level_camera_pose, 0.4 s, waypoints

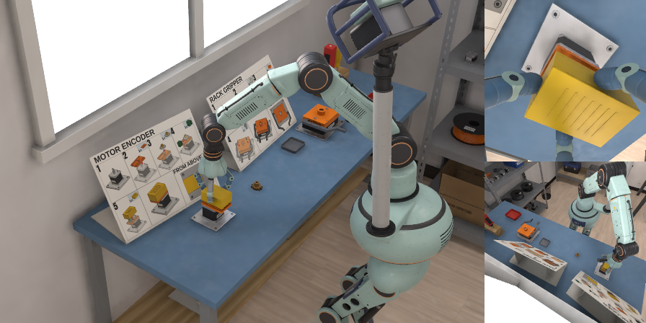R -77 1374 1742, -2 100 0, 82 2 -58, 54, tips 0 -31 140, 33 18 140, -33 18 140. Base. Camera 1479, 1 58 81, 100 -1 0
R481843685498600500582502442054t500500500i500500500m500500500 B500500500

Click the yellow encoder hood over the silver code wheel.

R481844685498600500582502442039t500510496i473493489m527492489
